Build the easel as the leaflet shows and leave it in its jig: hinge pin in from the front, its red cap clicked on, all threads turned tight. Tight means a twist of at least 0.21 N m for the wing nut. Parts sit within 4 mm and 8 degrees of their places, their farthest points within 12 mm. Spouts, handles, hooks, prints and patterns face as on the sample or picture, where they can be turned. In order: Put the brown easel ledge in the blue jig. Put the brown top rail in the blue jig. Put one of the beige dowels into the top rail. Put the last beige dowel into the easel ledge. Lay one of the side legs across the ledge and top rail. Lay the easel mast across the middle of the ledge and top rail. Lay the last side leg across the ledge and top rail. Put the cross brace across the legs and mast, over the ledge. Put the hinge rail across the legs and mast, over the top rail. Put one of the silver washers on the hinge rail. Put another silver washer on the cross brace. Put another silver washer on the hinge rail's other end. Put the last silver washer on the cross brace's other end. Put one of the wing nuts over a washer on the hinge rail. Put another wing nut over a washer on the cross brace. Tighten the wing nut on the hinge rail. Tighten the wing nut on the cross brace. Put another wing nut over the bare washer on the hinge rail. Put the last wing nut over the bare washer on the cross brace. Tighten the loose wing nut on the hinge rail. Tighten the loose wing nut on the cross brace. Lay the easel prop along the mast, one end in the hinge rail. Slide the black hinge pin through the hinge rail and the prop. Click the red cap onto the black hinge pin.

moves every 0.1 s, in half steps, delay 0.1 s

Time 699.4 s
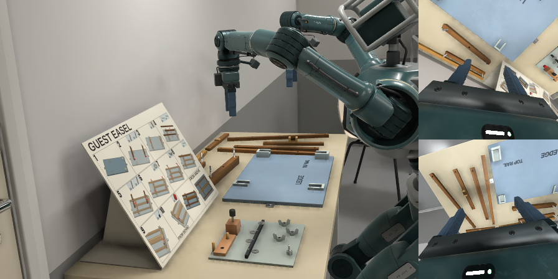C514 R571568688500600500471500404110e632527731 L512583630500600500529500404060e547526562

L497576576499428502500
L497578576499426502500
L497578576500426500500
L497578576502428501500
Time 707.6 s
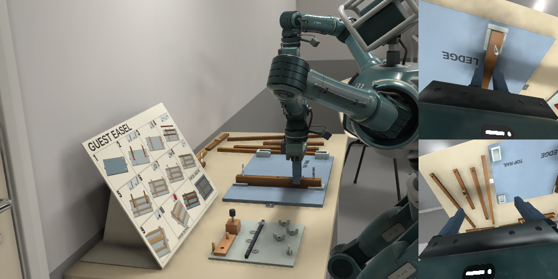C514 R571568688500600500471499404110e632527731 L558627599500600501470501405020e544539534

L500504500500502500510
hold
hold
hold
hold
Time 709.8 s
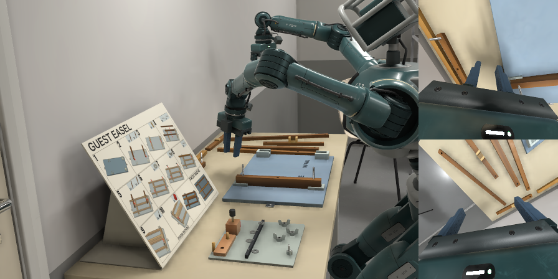C514 R553568740500600500433500425110e624533733 L507614642484598513574521436033e540539567

L414498568507444509500
L414502567504446510500
L429524553503458510500
L446546536501474507500
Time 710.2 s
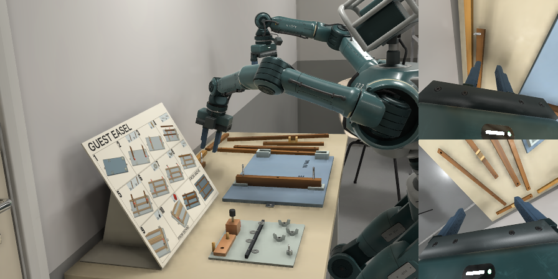C514 R553568740500600500434500425110e624533733 L490615655474596509591527469033e541548587

R501500498 L465548518502488505500
L482536508501496503500
L493520501
hold
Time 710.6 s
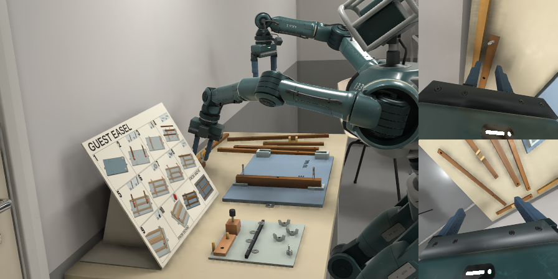C514 R553568740500600500434500425110e625533733 L485623657472596508592529474033e542556593

hold
hold
hold
L498508499
L494516500
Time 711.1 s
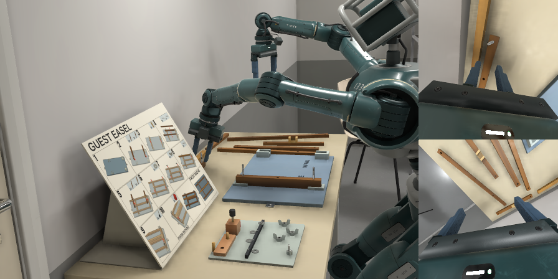C514 R553568740500600500434500425110e625533733 L484624657472596508592529474033e542556593

L491528501
L490534503
L492530503501500503500
L495522502
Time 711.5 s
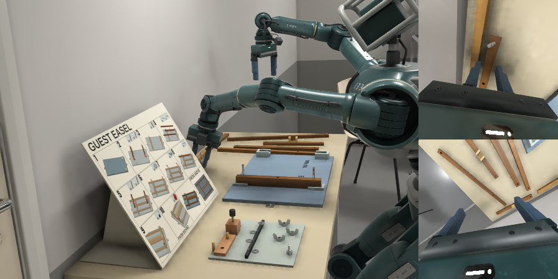C514 R553568740500600500434500425110e625533733 L483630658471595508592530474033e542561594

hold
L498504499
hold
L500500500501500498491
hold
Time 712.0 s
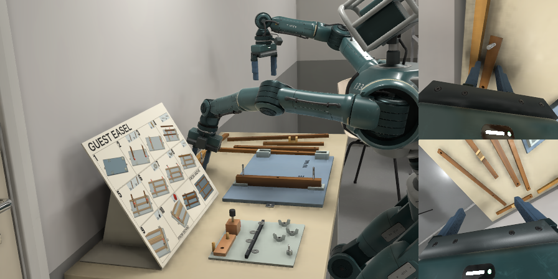C514 R553568740500600500434500425110e625533733 L482631658471595508592530474033e542562595

hold
hold
hold
hold
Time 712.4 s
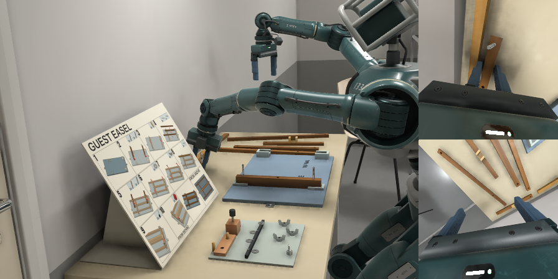C514 R553568740500600500434500425110e625533733 L482631658472596508592530474024e542562595

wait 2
L505502498499506497500
L510502496497512492500
L513502495496516488500
L516504493495518487500
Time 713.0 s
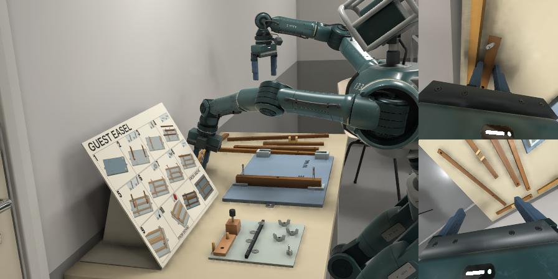C514 R553568740500600500434500425110e625533733 L484631657476597509591526468024e541563594

L516504492495518487500
L516504492493518486500
L516504492493518486500
L518504492493518486500
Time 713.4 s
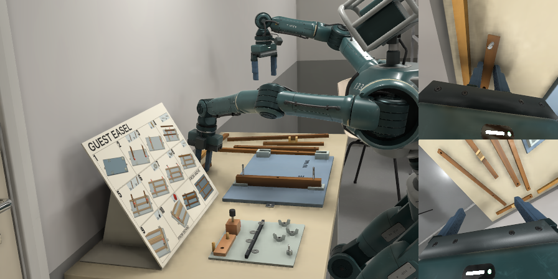C514 R553568740500600500434500425110e625533733 L487632655487599507588515455024e542565595

L516502492492518488500
L516502493494518489500
L514502493494516489500
L510502491493512491500
